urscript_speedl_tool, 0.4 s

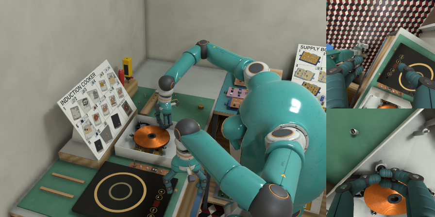R 0 918 1226, -8 100 -6, 55 0 -84, 0, tips 0 -8 130, 12 5 131, -12 4 130. L 74 778 708, 1 100 0, -99 1 -12, 78, tips 0 48 146, 12 -47 147, -12 -47 147. Base. Camera 976, 0 55 83, 100 -1 0

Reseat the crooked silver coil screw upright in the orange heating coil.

speedl(in_tool([0.009, 0.005, -0.006, 0.00, 0.00, 0.00]), a=5) # right
rq_move(254) # right
set_thumb([0.000, 0.000, 0.000]) # right
set_index([0.000, 0.000, 0.000]) # right
set_middle([0.000, 0.000, 0.000]) # right
speedl(in_tool([0.000, 0.000, 0.000, 0.00, 0.00, 0.00]), a=5) # left
rq_move(97) # left
set_thumb([0.000, 0.000, 0.000]) # left
set_index([0.000, 0.000, 0.000]) # left
set_middle([0.000, 0.000, 0.000]) # left
set_base([0.000, 0.000, 0.000])
